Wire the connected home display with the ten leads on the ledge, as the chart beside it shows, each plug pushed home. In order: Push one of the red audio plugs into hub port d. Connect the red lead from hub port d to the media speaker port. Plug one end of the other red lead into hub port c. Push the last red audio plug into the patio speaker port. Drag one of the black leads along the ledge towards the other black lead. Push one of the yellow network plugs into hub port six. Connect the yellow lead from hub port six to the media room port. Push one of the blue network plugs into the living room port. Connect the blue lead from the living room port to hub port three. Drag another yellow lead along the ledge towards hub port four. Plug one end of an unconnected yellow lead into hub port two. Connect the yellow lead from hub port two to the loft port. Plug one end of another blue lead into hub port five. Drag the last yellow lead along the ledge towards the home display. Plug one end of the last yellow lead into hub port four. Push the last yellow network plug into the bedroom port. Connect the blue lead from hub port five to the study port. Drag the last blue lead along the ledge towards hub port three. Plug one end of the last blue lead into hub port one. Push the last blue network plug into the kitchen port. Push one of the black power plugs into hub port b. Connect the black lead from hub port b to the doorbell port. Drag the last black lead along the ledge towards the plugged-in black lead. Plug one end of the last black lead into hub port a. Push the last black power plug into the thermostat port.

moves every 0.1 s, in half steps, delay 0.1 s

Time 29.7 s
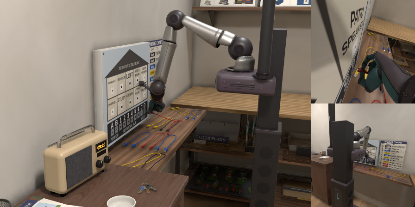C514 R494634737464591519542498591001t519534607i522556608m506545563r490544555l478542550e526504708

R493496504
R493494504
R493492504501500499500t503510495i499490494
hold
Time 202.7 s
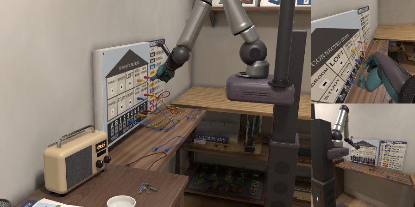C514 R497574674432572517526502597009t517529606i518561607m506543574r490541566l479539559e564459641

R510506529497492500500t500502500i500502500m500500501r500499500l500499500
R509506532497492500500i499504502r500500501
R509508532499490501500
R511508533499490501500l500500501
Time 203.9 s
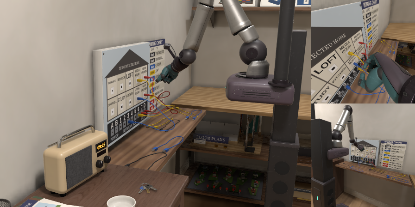C514 R501580691430572502508505600006t517532606i518562608m506543575r490540566l478539560e564461654

R511518554499484501500
R511518554499484501500
R511520557500486503500
R509522559500484503500
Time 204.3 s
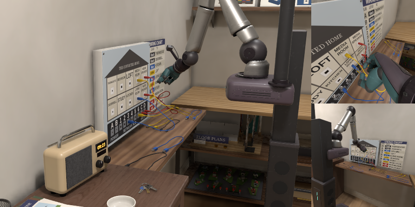C514 R503583699430571495499506600006t517532606i518562608m506543575r490540566l478539560e565464665

R509526561501484501500
R509526564501484501500
R510530566501484501500
R509530567501484501500
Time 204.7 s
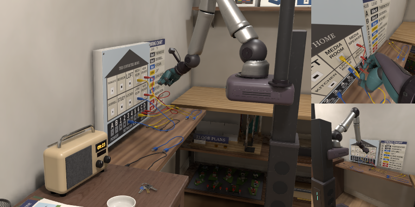C514 R504587710430571489490505599006t517532606i518562608m506543575r490540566l478539560e567468677

R510534569503482500500
R510534571504482499500
R511538573506482500500
R513538574507484499500
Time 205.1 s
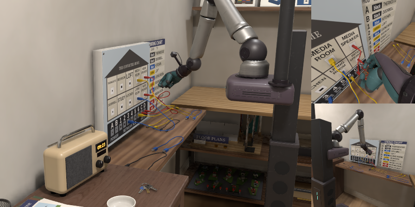C514 R505593721432571483480504598006t517532606i518562608m506543575r490540566l478539560e571475689

R515542575507484496500
R518544575509484495500
R522546576509482492500e521550554
R527546578510482491500
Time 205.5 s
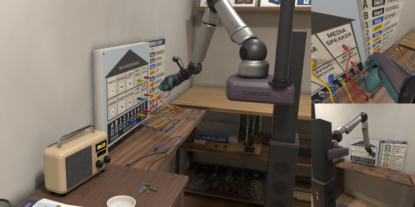C514 R509602735436574479469500595006t517532606i518562608m506543575r490540566l478539560e576484700

R532548578512484487500
R536550580515484484500
R538552582518486481500
R539552583520486480500
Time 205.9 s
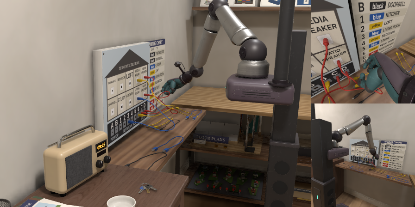C514 R514611749445580479459496591006t517532606i518562608m506543575r490540566l478539560e579492707

R540552585520486477500
R539552589521488476500
R537554598522490470500
R531554607523494466500
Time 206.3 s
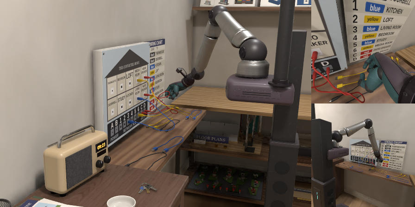C514 R521619762456588484452493588006t517532606i518562608m506543575r490540566l478539560e579501712

R520554613519498461500
R512552615518502460500e458574510
R502550611514508461500
R493548600512510465500
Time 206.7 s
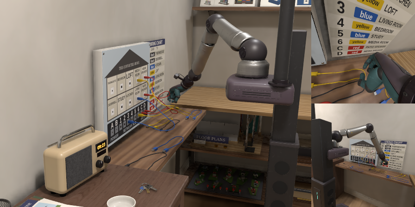C514 R525629781477597492449495586006t517532606i518562608m506543575r490540566l478539560e573513714

R484544578509510471500
R480544555507508478500
R481538530505506485500
R486534515
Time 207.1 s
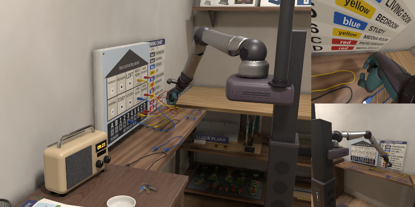C514 R524637795493600497453500588006t517532606i518562608m506543575r490540566l478539560e558529709

R493520504
hold
R500502497
hold
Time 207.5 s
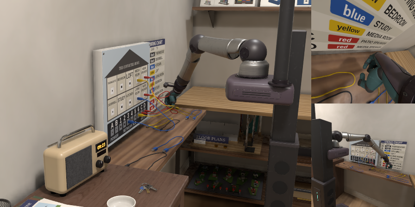C514 R523641796495600498454500589006t517532606i518562608m506543575r490540566l478539560e556533708

hold
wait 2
R500496494
R499496493
hold
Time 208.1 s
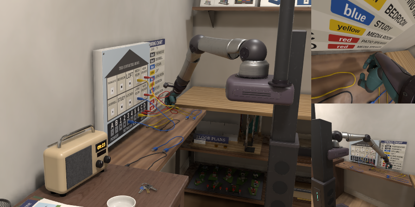C514 R523641796495600498454500589006t517532606i518562608m506543575r490540566l478539560e556533708

hold
hold
R498514494500496500500t500499501i500501500
R491532490500492500500
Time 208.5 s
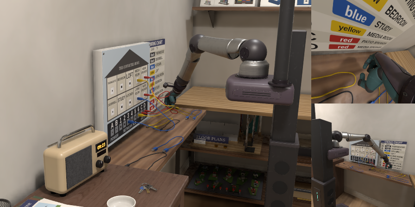C514 R522642796495600498454500589007t517531606i518563608m506543575r490540566l478539560e556533708

R487554488500488500500t500499500
R485562486500486500500
R488560489500488500500
R493550493
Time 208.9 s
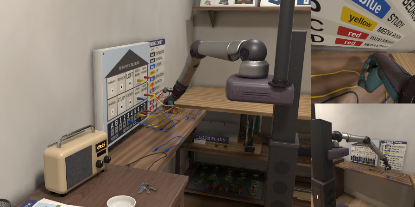C514 R520651794496600497448500585008t517531606i518563608m506543575r490540566l478539560e557542709

R499536496
R500524497
R500514497
R500508497
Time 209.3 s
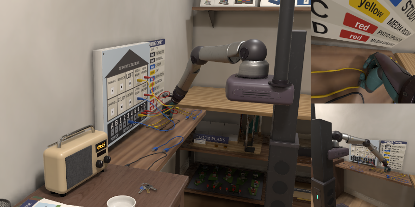C514 R519657794495600497447500585008t517531606i518563608m506543575r490540566l478539560e558548709

hold
hold
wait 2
Rt500505500i500495500
hold
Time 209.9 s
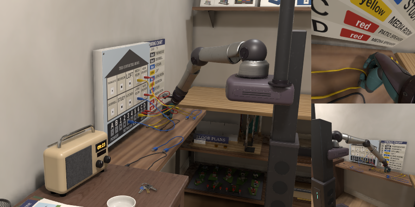C514 R519657794495600497447500585008t517531606i518563608m506543575r490540566l478539560e558549709

hold
Ri500495500
Rt500501500
Rt500501500i500495500
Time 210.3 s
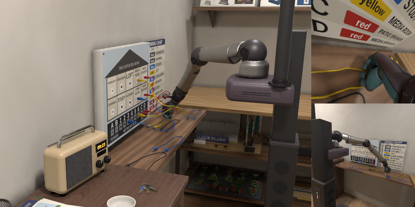C514 R519657794495600497447500585000t517536606i518558608m506543574r490540566l478539560e558549709

Rt500502500i500495500
Rt500503500
Rt500503500i500496500
Rt500504500i501496499
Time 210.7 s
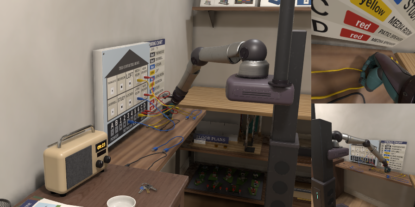C514 R519657794495600497447500585000t517538606i519553608m506543574r490540566l478539560e558549709

R501502499t500504500i501496499
Rt500505500i501495499
Rt500501499i500498499
Rt500505497i500495497m500500498r500500498l501501498
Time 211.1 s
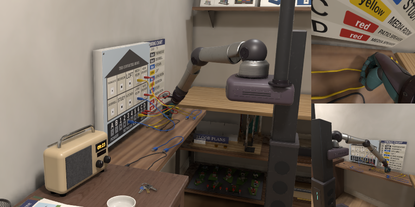C514 R519657794495600497447500585000t518539607i519552609m506543575r490540566l478539560e558549709

Rt501508495i501493495m500500497r500500497
Ri502492496m500500497l501500497
Rm500500497r500500497l501500497
R500496497m500500497r500500497
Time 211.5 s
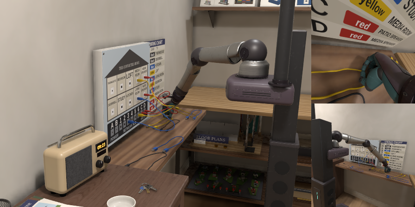C514 R520657794495600497447500585000t520538607i524551608m506543571r490540563l479539556e558549709

R500492494500498500500m500500497r500500497l500500498
R503484495i496494496m500500497r500500497l500500498
R507470493499498501500t498509495m500500497l500500498
R513452494498498504500m501500497r500501497l500501498
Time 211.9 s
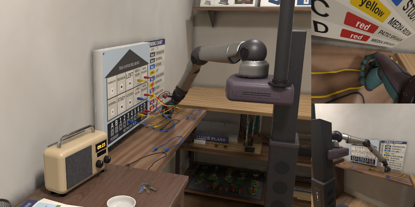C514 R520655793495600497446500584000t517539607i519552608m506543567r490540559l479540554e558546709

R516434491495498507500i501493495m501500497l500501498
R523422490494500511500m500500497r500501498
R529410488492500512500m500501498r500501498l500501499
R535398485489500515500l500501499e539390511
